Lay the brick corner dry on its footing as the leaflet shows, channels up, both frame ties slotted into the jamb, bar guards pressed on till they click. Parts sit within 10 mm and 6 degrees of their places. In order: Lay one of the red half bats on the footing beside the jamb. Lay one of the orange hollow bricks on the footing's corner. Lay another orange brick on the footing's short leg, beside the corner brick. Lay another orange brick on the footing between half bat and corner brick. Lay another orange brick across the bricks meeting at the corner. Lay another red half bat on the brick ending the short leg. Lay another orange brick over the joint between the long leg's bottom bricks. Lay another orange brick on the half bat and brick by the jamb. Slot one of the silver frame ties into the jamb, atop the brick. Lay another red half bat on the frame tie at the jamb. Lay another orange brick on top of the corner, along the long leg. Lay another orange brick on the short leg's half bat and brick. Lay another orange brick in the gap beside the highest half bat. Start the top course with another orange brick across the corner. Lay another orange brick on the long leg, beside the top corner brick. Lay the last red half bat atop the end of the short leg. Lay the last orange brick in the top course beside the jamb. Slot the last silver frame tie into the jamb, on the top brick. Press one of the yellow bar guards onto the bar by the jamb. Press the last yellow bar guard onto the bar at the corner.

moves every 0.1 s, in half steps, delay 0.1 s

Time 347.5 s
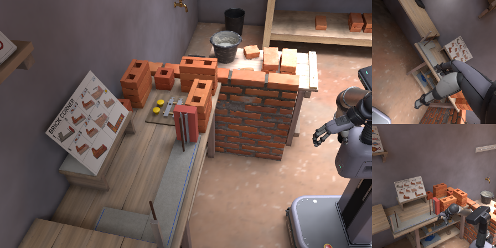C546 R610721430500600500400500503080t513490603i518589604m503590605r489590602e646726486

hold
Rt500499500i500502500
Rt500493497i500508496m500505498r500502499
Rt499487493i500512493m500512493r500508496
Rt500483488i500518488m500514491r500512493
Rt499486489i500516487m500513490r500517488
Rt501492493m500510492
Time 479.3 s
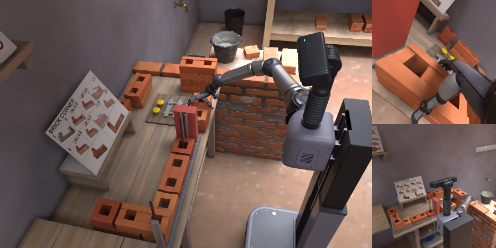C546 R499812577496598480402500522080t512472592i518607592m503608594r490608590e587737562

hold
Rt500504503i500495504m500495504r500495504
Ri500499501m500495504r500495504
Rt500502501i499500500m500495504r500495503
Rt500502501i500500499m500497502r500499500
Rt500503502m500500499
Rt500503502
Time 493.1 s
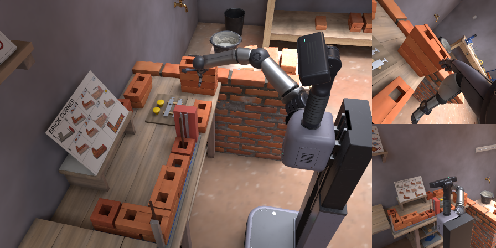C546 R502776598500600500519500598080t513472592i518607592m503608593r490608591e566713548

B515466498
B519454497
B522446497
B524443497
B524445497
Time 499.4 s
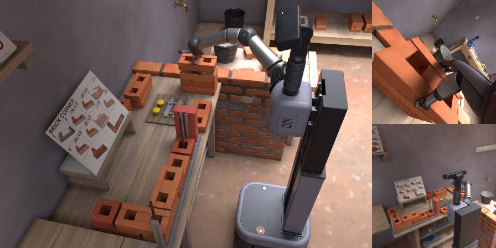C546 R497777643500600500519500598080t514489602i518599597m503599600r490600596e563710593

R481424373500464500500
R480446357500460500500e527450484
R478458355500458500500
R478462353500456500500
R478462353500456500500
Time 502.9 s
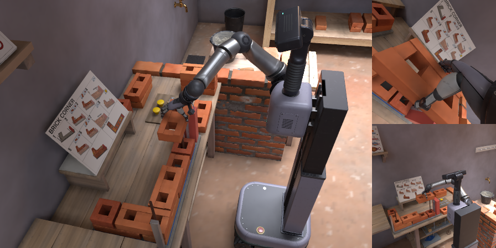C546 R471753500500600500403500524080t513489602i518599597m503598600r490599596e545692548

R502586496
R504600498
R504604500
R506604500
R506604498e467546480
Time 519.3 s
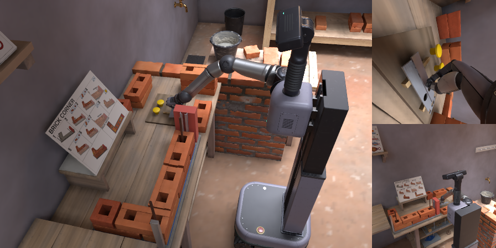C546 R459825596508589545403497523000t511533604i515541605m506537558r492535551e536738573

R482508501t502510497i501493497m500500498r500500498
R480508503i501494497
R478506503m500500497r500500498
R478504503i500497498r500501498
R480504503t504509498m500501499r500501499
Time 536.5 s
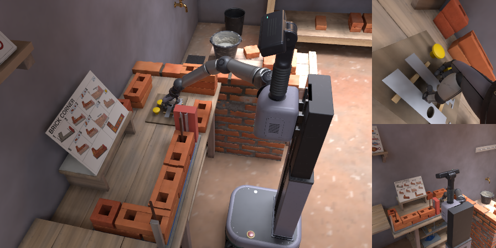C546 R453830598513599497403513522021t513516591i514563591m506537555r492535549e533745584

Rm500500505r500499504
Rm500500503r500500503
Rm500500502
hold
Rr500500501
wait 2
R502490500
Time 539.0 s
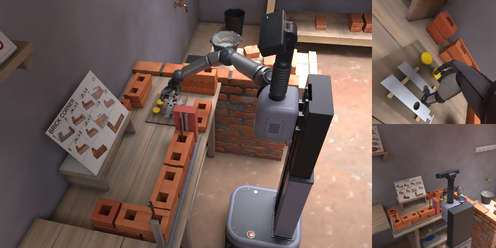C546 R453816598513599497403513522038t514506600i512576602m506536562r492534556e537736587

Rt499487501i501507500
Rt498494499i500503499
hold
Ri500504499
R504498496504502500500t499512501i500493500
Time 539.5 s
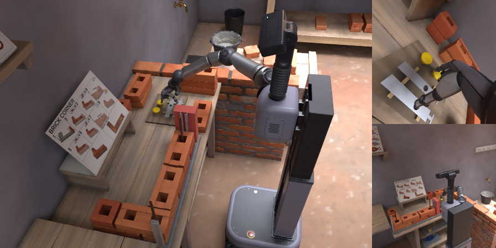C546 R453816598513599497403513522058t513490603i512585605m506536562r492534556e537736587

R508500496510502501500t500517502i500488501
R516502491520500501500t500516501i500487500
R525504489530500502500t500512500i500489500
R535508488538500504500t500512500i500489500
R541508486542500504500t500505500i500496500e489448481
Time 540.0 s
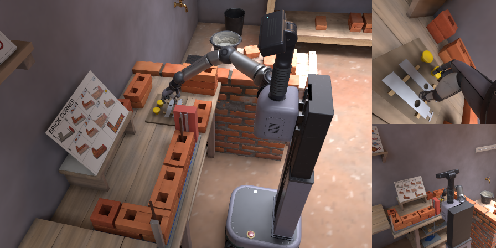C546 R456817598512599509403510524031t513509605i513570605m506536562r492534556e536729585

R541510488544500504500t501515498i501486498m500500499r500500498
R539508486544500504500t500502500i500496500m500500501r499500500
R533508488540498506500t500503500i500495500r499500500
R525504489534498506500t500496501i500503501r500500501
R518504491524498505500t500498500i500502500
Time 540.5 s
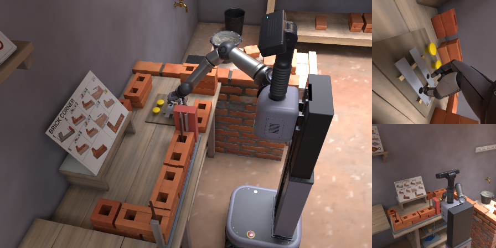C546 R463819596510592537403501525017t513518604i513560605m506536563r491534555e535725583

hold
R506500496
hold
hold
hold
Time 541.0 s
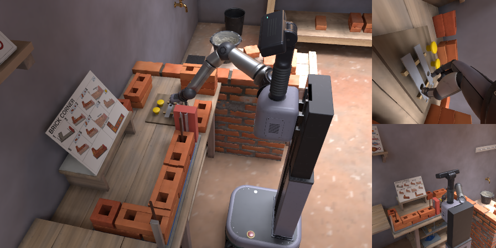C546 R465819596508589544403497524020t513516604i513562605m506536563r492534555e534725583

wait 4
R502516498502500500500
R502534498
R502548498502502500500
R502548498
R500534498
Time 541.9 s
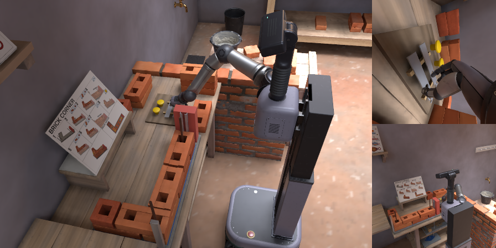C546 R465825596509589545403497525020t513516604i513562605m506536563r492534555e532729582

hold
hold
hold
hold
Rt500505500i500496500
hold
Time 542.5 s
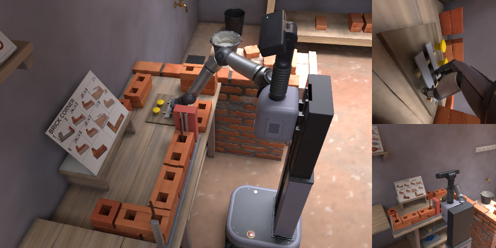C546 R465828596509589545403497525019t513517604i513562605m506536563r492534555e531731582

Rt500505500i500495500
Rt500504500i500495500
Rt500504500i500495500
Rt500501500i500499500
R502500498t500505499i501495499m500500499r500500499
Rt500509497i501490497m500500497r500500497
hold
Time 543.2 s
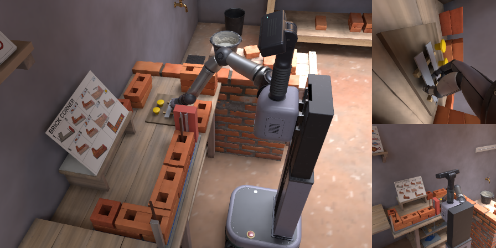C546 R465828596509589545403497525011t513523604i513557605m506536562r492534554e531731582

Rt501510497i501489497m500500497
Rt501510498m500500497r500500498
Rr500500498
Rm500500497r500500498
hold
Rm500500497r500500498
R502496498
R502494498
R502490500m500501498r500501498
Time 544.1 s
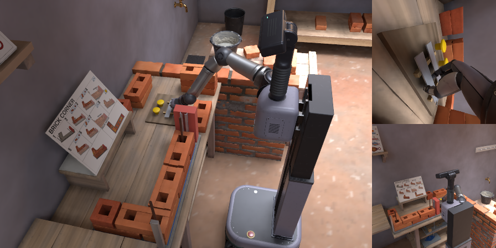C546 R465828596509589545403497525011t513522604i512556605m506536554r492534549e531731582

R500486500
R500482500
R500478498
R502476498r500501499
R502474498
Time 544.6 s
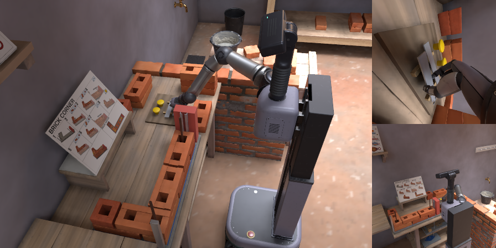C546 R465825596509589545403497525012t513522604i512556605m506537553r492535547e532729582

R502464498
R500446498
R500418498
R500388496
R498366492
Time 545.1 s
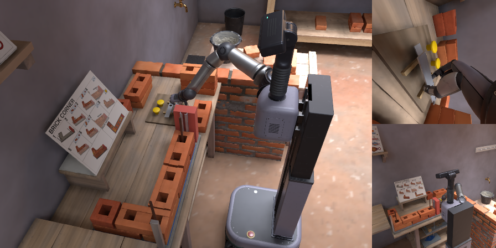C546 R465816596509589545403497525012t513522604i512556605m506537553r492536546e536721583

R493356480
R482360459
R468376432e506434466
R459394406e485448453
R456412386e473460443
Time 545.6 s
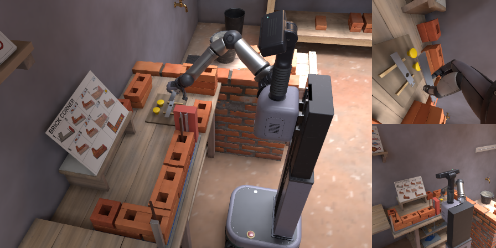C546 R462790590509589545403497525012t513522604i512556605m506537553r492536546e540705579

R461422376e466464436
R471430367e470464434
R487434363e476464433
R500436360e482464433
R514438359e488462435
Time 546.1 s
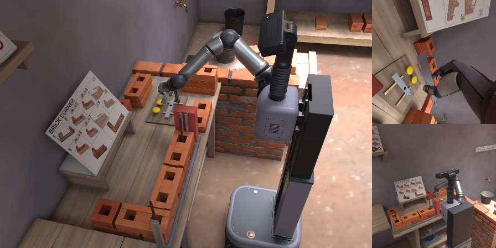C546 R455775565509589545403497525012t513522604i512556605m506537553r492536546e534698566

R524442358e492462434
R534444360e496462434
R543448361e500464434
R551450363e504466434
R557452365
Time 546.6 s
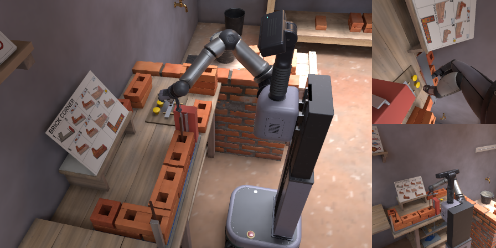C546 R460764537509589545403497525012t513522604i512556605m506537553r492536546e533691553

R559456367
R559464367
R552488387500498498500e499488436
R536518424e489502453
R520534461e485510475
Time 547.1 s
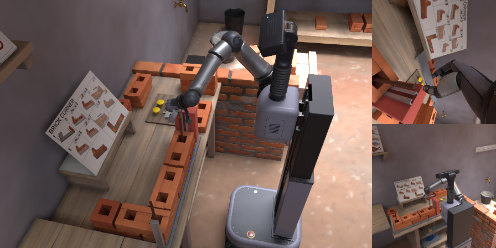C546 R471757512508589545403497524012t513522604i512556605m506537553r492536546e534686539

hold
R502514496
hold
hold
hold
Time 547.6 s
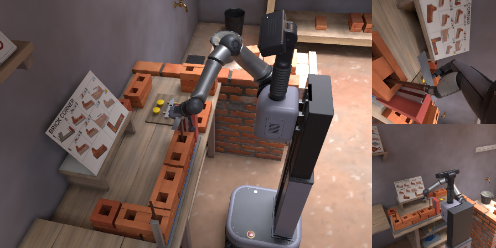C546 R473762509509589545403498524012t513522604i512556605m506537553r492536546e532688538

hold
hold
hold
R500498498502500500500
R500500498504500500500
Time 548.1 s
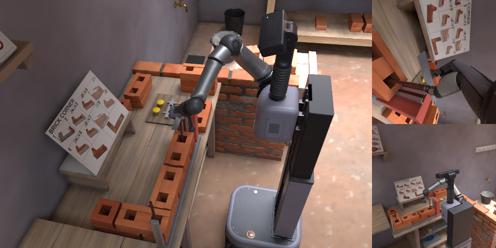C546 R473762509509589545403498524012t513522604i512556605m506537553r492536546e532688538

R500500498506500500500
R500502498506500500500
R500500498508500498500
R500502498508500498500t500510498
R502508498
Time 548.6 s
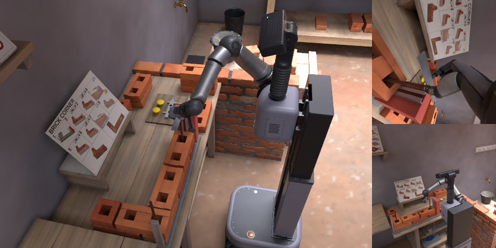C546 R472762509510587548403498524012t513522604i512556605m506537553r492536546e532688535

R502518498504500500500
R502526498
R502532498
R500536498
R500536500
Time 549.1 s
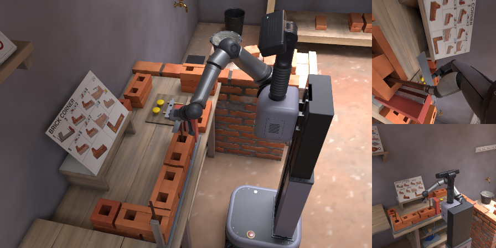C546 R472766509510586550403497524012t513522605i512556605m506537553r492536546e530690533

R502528500
R502516500
hold
hold
hold
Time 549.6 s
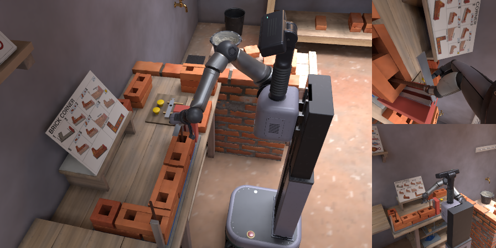C546 R472771509510586550403497524012t513522605i512556605m506537553r492536546e529691532

hold
hold
R502504498e494508502
R502510498
R502516498
R502520500
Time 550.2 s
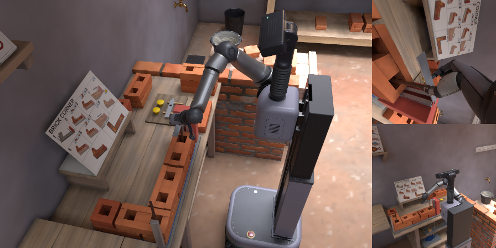C546 R472772509510586550403497524012t513522605i512556605m506537553r492536546e528692533

R502520500
R502520500
hold
hold
hold
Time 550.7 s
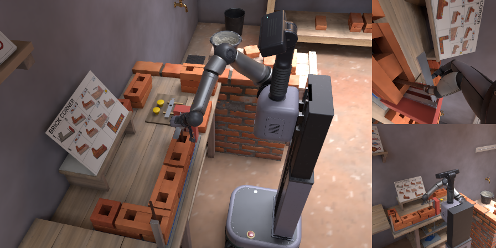C546 R473776509510586550403497524012t513522605i512556605m506537553r492536546e527693532

hold
R500514498t499511497
R500528498
R500550498
R500564498e475534485
R502574498e471542484
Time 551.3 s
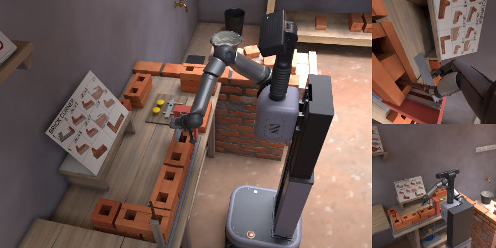C546 R472781509510586550403497524011t512523604i512556605m506537553r492536546e525696530

R502576498
R502578498
R502576498t502508498e471552490
R500564498t502505499i500498500e472552502
R502550500e476546509
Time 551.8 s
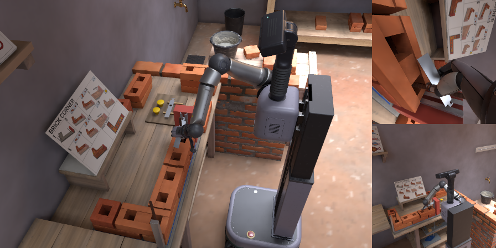C546 R472796509510586550403497524000t512532602i514547603m506537553r492536546e519706527

R502528500i500497500e484530507
R502512500t501502500i501496499
Rt500502500
Rt500503500i500496499
Ri500496499
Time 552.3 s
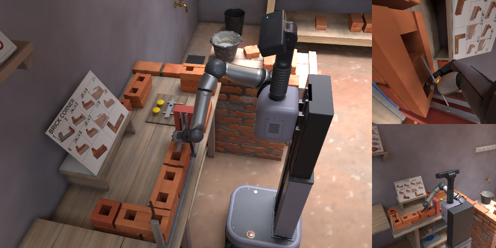C546 R472801509510586550403497524000t513534602i514546603m506537553r492536546e517710528

Rt500503499
Rt500503499i501495499
hold
Rt500501499i500498499
Rt500499500i500500499
R502496500t500498500i500502500
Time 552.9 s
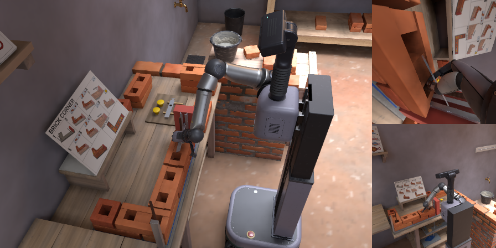C546 R472801509510586550403497524000t513535602i514546604m506537553r492536546e517710528

Rt500497500i500503500
Rt500496500i499504500
Rt500490501i499510501m500500502r500499502
Rt500486502i499515501m500498503r500499504
R500498498t500488502i500516501m500499506r500499504
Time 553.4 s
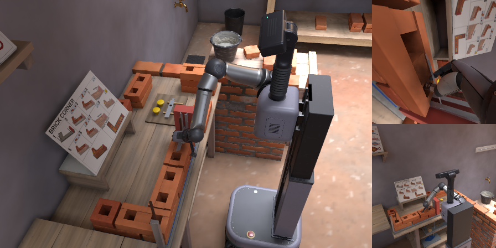C546 R473801509510586550403497524007t513527603i513555604m506537554r492535548e517709528

Rt500491501i500508501r500499505
Rt500492501i500503501m499500505r500499505
Rt499491501m499500504
Rt499491501i499504501r500500502
Rt499490501r500500501
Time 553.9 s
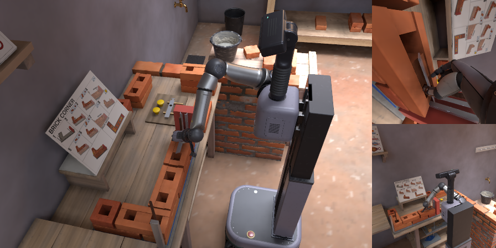C546 R472801509510586550403497524015t513520604i513561605m505536561r492534555e517709528

Rt499489501i499506500
Rt500490501i500505500
Rt500482500i499512500
Rt500481500i500509500
Rt501480500i500503500
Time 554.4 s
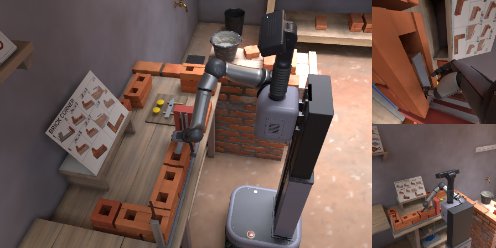C546 R472801509510586550403497524022t512518604i512569606m505536562r492534555e517709528

Rt501480500i501498500
Rt501480499i500497500
Rt501480499i500498500
Rt502481499
Rt503492499
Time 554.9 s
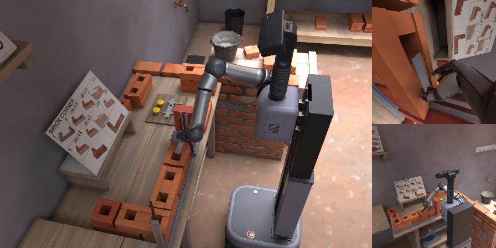C546 R472800509510586550403497524039t511501604i512568605m505536562r492534555e517709528

hold
Rt502515501i501486498m500500499r500500499
R502496500t502533499i503473493m501500498r500500498
R500480500t504544494i505466488m501500497r500500497
R498462502t502502500i499513502m500500499r500500499
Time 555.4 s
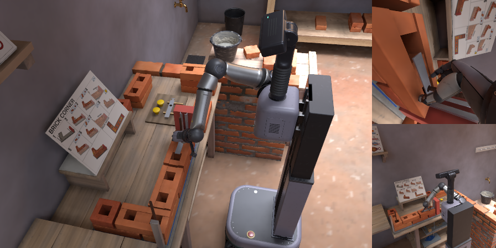C546 R473800508510586550403498524014t511516604i514548601m505536560r492534554e517709528

R498438502t500487501m500500502r500500502
R502440500m500500502
Rm500500502
hold
hold
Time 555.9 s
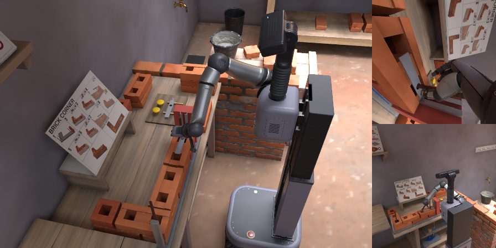C546 R473791509510586550403497524027t513512604i513567605m505536562r492534555e520703530

hold
Rt500499501i500502500m500501501
Rt500490501i500513499m499502509r500500504
Rt499476497i502528493m498520528r499506522
Rt500467490i504535488m498552533r497536541
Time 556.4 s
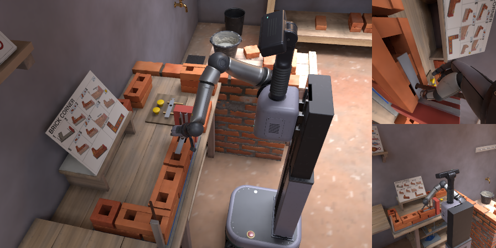C546 R473791509510586550403497524038t512505605i512575605m505537568r492533558e520703530

Rt499470486i505525489m499564519r494566531
Rt500480487i503516490m500555499r497565510
Rt501491492r502540494
Rr503515494
Rr502509495
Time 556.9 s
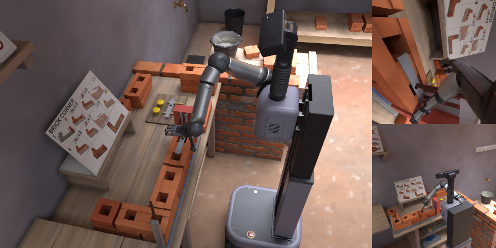C546 R472791509510586550403497524080t513470590i517609590m503609592r488604592e520703530

R502490500t500502501i500500501m500500501r501503499
R502468500t500508506i500495504m500497502
R500436502t500502502i500498501m500499501r500499501
R499402510t500511507i500493504m500495502e534448532
R498386528500498500500t499500500i500498502m500499501e543440550
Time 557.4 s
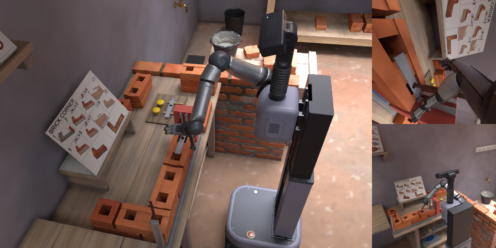C546 R472786509510586550403497524080t513474593i517606592m503609592r489608590e523698532

R493388558500494500500t500506504i500495504m500497502e550442571
R489410591502492500500t500494496i501503498m500501500e553452587
R486442617502490500500t500494496e549468597
R483472633502490498500i500504497e543484600
R482492639502488498500e541496600
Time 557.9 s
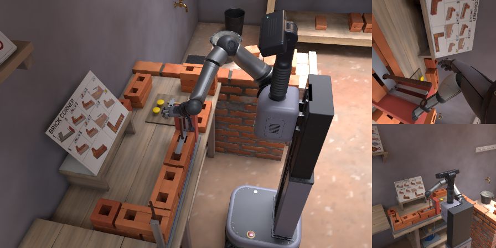C546 R470767524507586551402497519080t513473593i518606593m503607593r489608590e533690549

R482504641502488498500e539506598
R482508641502488500500
R482510641502488500500
R484512641502488500500
R484512641502488500500e547526582
